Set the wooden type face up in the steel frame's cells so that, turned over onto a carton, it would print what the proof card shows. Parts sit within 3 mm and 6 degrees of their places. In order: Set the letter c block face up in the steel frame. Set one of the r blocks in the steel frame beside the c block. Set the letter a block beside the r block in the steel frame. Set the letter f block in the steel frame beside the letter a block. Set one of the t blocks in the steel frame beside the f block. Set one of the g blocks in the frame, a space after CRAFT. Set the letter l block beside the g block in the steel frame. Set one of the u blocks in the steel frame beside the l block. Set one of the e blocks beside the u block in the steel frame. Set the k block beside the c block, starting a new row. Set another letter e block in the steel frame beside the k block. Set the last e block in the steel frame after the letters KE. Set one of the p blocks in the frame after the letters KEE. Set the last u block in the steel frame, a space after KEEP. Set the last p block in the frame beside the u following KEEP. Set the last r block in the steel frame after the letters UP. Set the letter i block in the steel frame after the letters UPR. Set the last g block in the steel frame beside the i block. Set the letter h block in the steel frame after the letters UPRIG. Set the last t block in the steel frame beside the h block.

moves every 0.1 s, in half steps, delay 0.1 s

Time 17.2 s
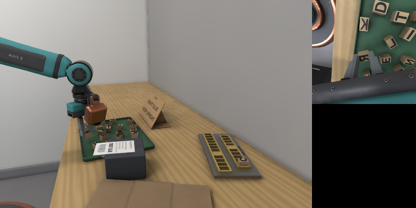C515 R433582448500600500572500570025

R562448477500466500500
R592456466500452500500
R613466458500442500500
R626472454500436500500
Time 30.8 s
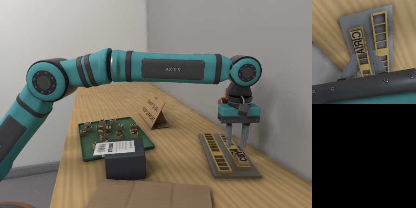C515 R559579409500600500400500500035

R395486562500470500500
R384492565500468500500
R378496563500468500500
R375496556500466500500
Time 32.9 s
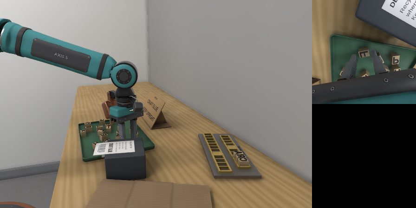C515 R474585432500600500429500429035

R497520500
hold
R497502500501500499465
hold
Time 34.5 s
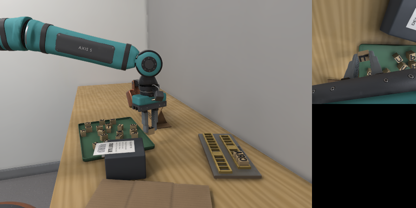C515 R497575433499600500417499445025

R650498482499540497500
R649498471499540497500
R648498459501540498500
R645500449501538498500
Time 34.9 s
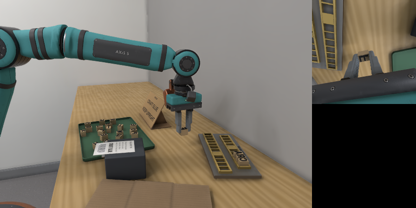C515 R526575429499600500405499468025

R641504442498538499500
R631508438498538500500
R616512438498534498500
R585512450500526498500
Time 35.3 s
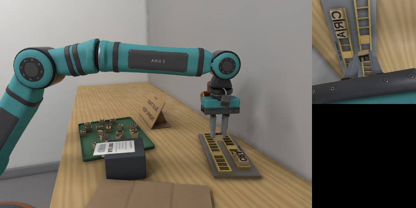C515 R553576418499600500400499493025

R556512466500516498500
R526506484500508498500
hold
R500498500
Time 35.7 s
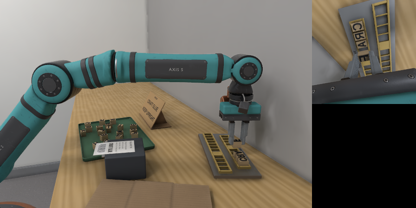C515 R563579412500600500400500503025

hold
hold
hold
R496510502498502500500
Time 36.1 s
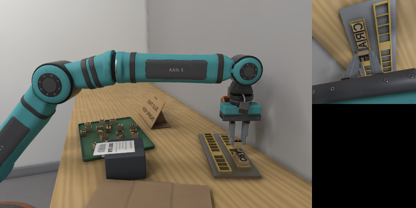C515 R563579412500600500400500503025

R496526502
R498534502
R498528500
R498518500
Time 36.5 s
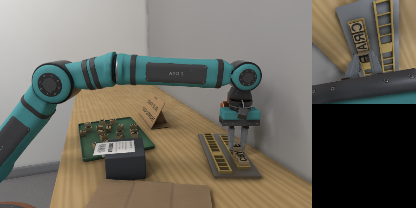C515 R563584412500600499400500504025

R496510500
R498504500
R498500500500500500510
R498498500500500500509
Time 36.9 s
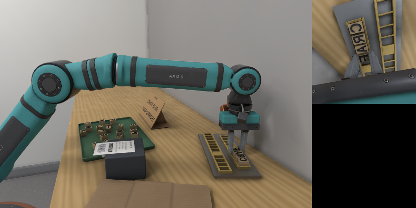C515 R563586412500600499400500504025

hold
hold
R496492502
R498476502
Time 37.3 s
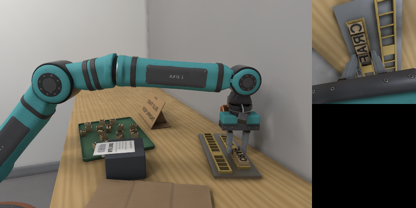C515 R563587412500600499400500504034

R496456502500502500500
R484450509500508500500
R465458518500520500500
R436470532500538498500
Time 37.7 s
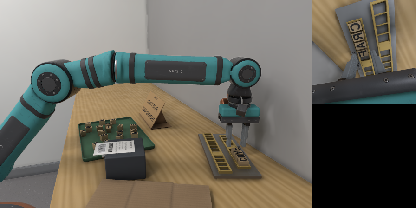C515 R561580413500600500400500507034

R408480545500556498500
R384486558500570500500
R374492563500576500500
R371496565500580500500
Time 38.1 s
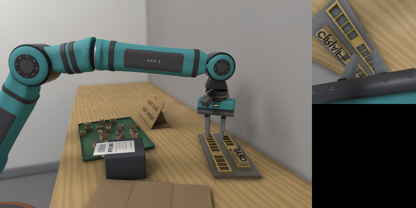C515 R544577422500600499410500544034

R371498564502580499500
R370496563502580499500
R370496564501580501500
R370496566502580501500
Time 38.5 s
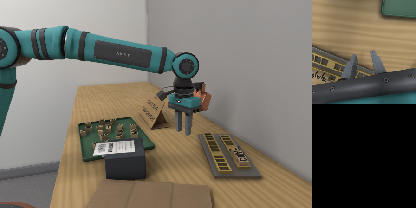C515 R520577434500600500444501583034

R371498566500580500500
R371496565500580500500
R371496565500580500500
R371496564502580500500
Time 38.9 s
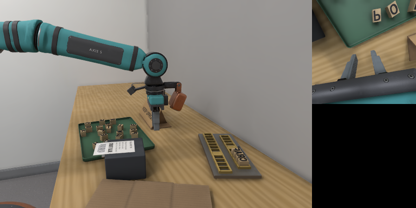C515 R496577446500600500493500600034

R372496564502580500500
R372496566500580500500
R371498566501580502500
R371502565501580502500
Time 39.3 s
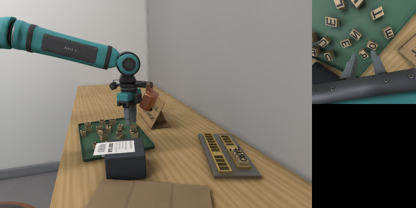C515 R471577458501600500545500590034

R372508563501580502500
R378514562500576500500
R389518556500570500500
R416522541502554501500
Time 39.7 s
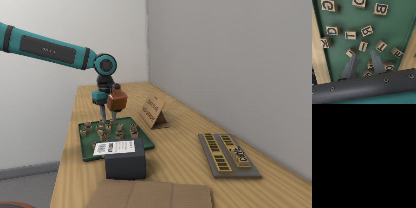C515 R448579470501600499583500556034

R444524527502536501500
R473518514502518501500
hold
hold
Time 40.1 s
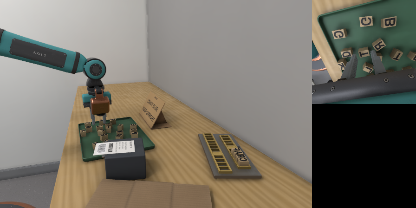C515 R438583475500600500593500536034

hold
hold
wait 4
R499510497
R499522497500498500500
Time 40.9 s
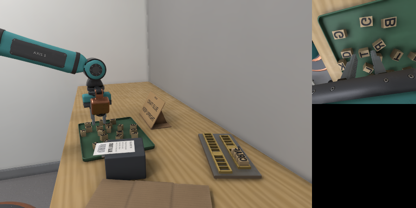C515 R438583475500600500593500537034

R498526499
R498520499
R496510499
R496504499500500500466
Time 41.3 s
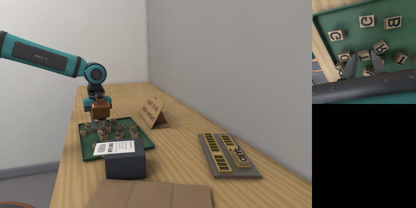C515 R438588475500600500593500537034

hold
hold
R500498500
R500494500
R498470499
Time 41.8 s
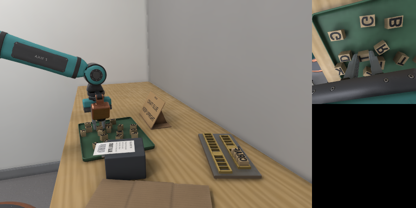C515 R438588475500600500593500537025

R501446498
R512436492500492500500
R532444485500480500500
R562460472500460500500
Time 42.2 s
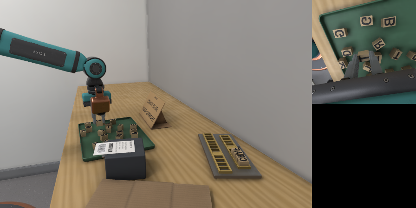C515 R439581474500600500592500539025

R588474457500444500500
R612486448500432500500
R621494443498424499500
R625498440499420499500
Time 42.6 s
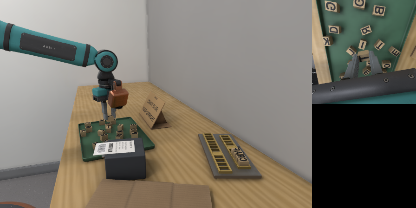C515 R454575468499600500575500566025

R626498441500420497500
R628498440501420497500
R626498439499420498500
R625498440499420498500
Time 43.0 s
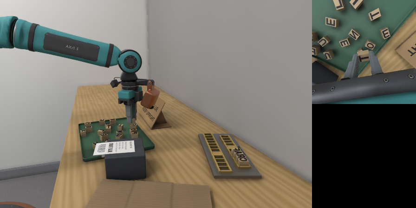C515 R478575457499600500531500595025

R625498442500420498500
R625498441500420498500
R627498442500420498500
R627498441498420500500
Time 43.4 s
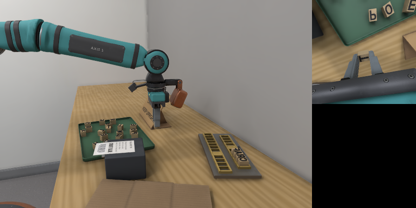C515 R502575445500600500479500598025

R625498442498420499500
R624498442498420499500
R623498442501420498500
R626500442501420499500
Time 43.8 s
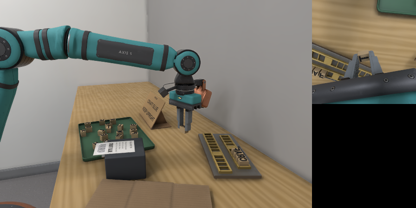C515 R527575434499600500433500574025

R624504442500420500500
R618508446499424498500
R608510452499430498500
R580512462499448498500
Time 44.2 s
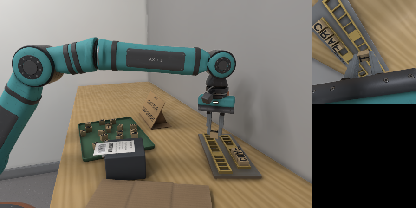C515 R548576424499600500407499536025

R552512475498464500500
R523506489
R508500497
R500498500500500498500
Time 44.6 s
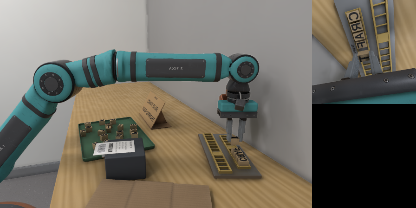C515 R563579417499600500400499504025

hold
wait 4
R496496502
hold
hold
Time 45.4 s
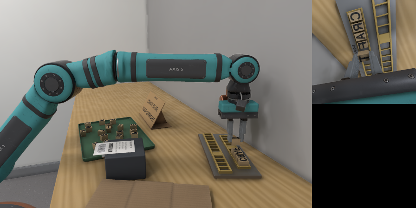C515 R563579417500600500400500504025

R496496502
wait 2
R498512500500498500500
R498526502502498502500
R498534502
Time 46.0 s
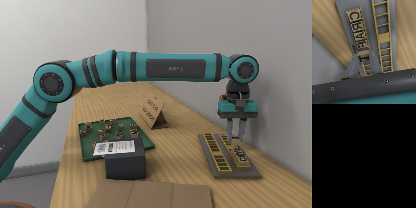C515 R563579418500600500400500504025

R498528502
R496518500
R496510500
hold
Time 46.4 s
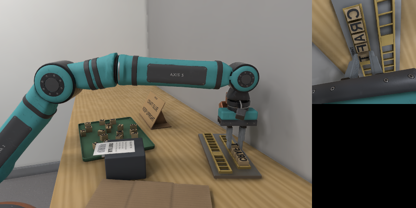C515 R563586418499600501400499503025

R498498500500500500510
R498498500
hold
hold
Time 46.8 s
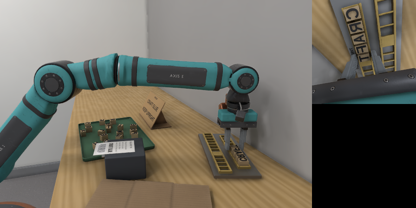C515 R563587418499600501400499503035

R496492500
R498474500500500498500
R496456502
R482450511
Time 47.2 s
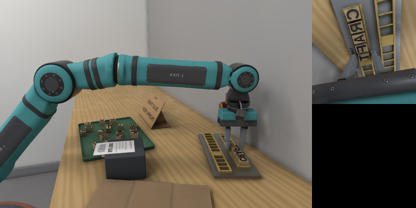C515 R563584418500600501400500503035

R465458521500498500500
R435466540500496500500
R408472555500492500500
R384476571500492500500
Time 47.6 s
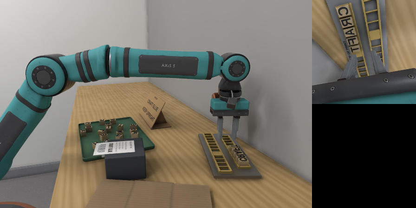C515 R555577422500600501400500502035

R373480575500492500500
R369484579500492500500
R369486578500492500500
R367488578500492500500
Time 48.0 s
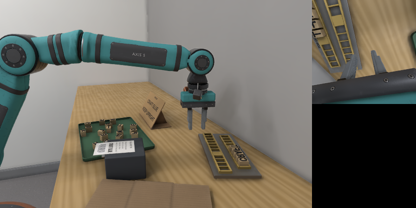C515 R532574437500600500400500496035

R368488578500492500500
R369490578500490500500
R370492579500490502500
R368496578500492502500
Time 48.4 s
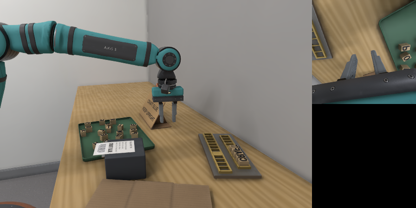C515 R507573451501600500401501490035

R369498578502492502500
R368500579502492500500
R368502579502492500500
R369506580500492500500
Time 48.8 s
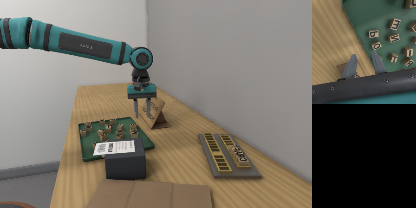C515 R482573466500600500401500485035

R370508578500492502500
R370514579502492502500
R371518577502492500500
R377524573502492500500
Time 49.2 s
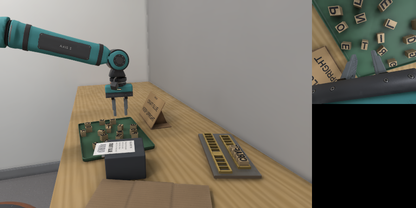C515 R458576481500600500402500479035

R387528566500492500500
R414530552501494502500
R442528535501496502500
R473518518
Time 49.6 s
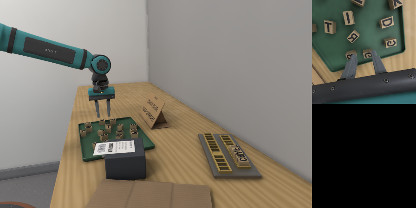C515 R438581492500600499403500475035

hold
hold
hold
hold
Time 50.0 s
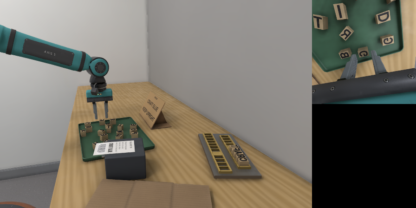C515 R436583494500600500403500474035

hold
R501498498
hold
hold
R499498498
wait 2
R499510498
R499522498
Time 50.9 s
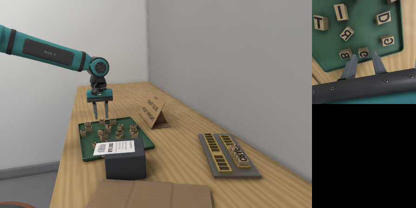C515 R437583493500600500403500474035

R499526498
R501522498
hold
R498504499500498500465
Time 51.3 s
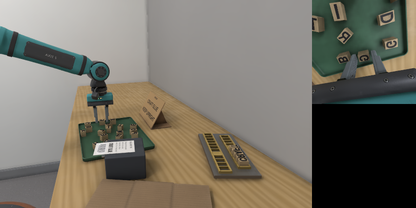C515 R437588493500600500403500474035

R498498499
hold
hold
R498494499
R498470499
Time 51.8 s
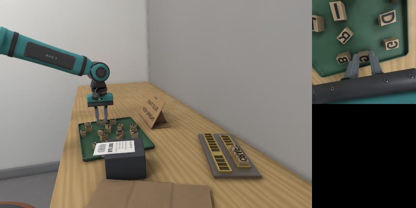C515 R437589493500600500404500474025

R501446498
R513434491501502498500
R530442481
R563454467500504500500
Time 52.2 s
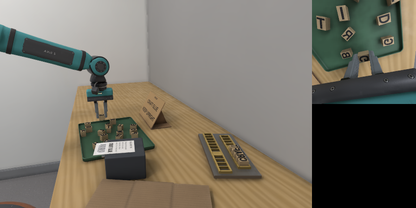C515 R437581493500600500403500474025

R591464454500506500500
R613476440500508500500
R622480433498510500500
R627484433498510500500
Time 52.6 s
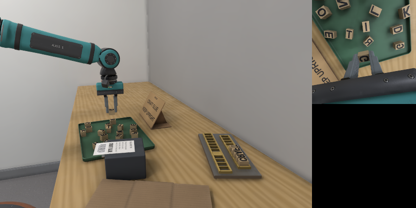C515 R453574485500600501403500477025

R629486434498508498500
R630490432498508498500
R629490430498508498500
R629492433498510498500
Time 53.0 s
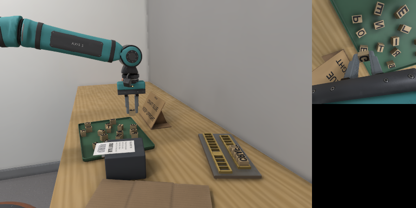C515 R477571473499600500401500483025

R628494433500510498500
R629498433500508500500
R629500433498508500500
R628504434498508498500
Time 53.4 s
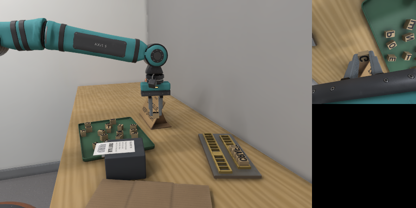C515 R502570460499600501401500489025

R627504434498510498500
R626506434500508498500
R627508434500508500500
R628514434498508498500
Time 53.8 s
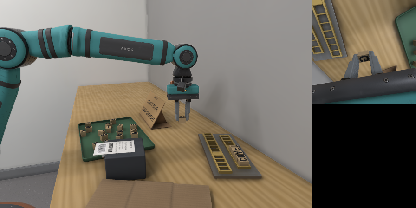C515 R527571447499600500400499495025

R627518435498510498500
R620520439498508498500
R609522445500508498500
R580520460
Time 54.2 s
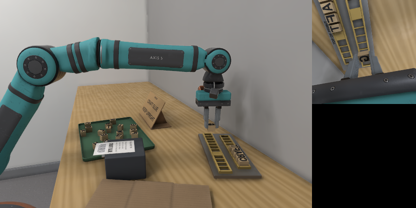C515 R551575435500600500400500500025

R554516473500504498500
R524508487
hold
hold
